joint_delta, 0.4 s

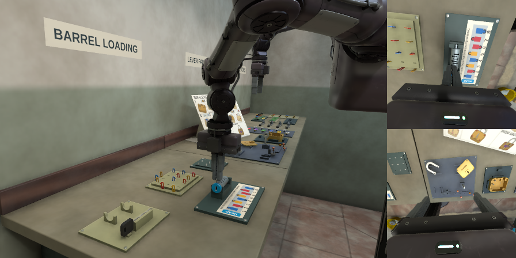R joints -18 132 24 117 -70 34 139, 417 -316 286, 0 0 -100, 0 -100 0, 110. L joints 96 54 -116 116 -70 -5 59, 401 230 68, 0 0 -100, -100 1 0, 2. Torso joints 790. Base. Camera 185 856 325, 42 -89 -19, -90 -43 3

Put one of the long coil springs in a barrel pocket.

L494499498496506495496498
